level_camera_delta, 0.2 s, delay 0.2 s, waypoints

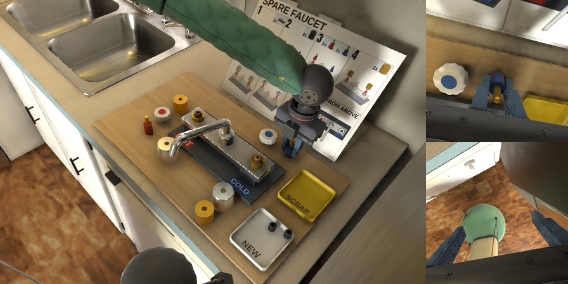R -50 594 112, 0 100 0, 53 0 -85, 110. L 222 625 526, 0 100 0, 70 0 -71, 22. Base. Camera 1575, 2 75 66, 100 -3 0

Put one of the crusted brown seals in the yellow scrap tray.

R501500500 L500501500500500500518 B500500500
